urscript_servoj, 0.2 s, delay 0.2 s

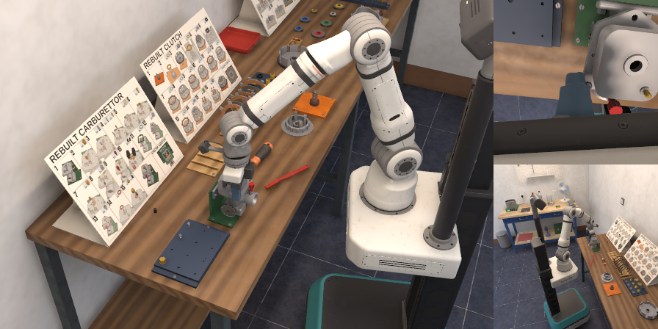R joints -22 16 114 1 50 27, 481 175 980, 0 1 -100, -8 -100 -1, 0. Torso joints 464. Base. Camera 287 1340 2119, 11 -75 -66, -99 -14 0
servoj([-0.3899, 0.2729, 1.9873, 0.0094, 0.8745, 0.4685])
rq_move(255)
set_torso([0.464])
set_base([0.000, 0.000, 0.0000])

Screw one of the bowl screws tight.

servoj([-0.4101, 0.2474, 2.0237, -0.0029, 0.8650, 0.4973])
set_base([0.000, 0.000, 0.0003])
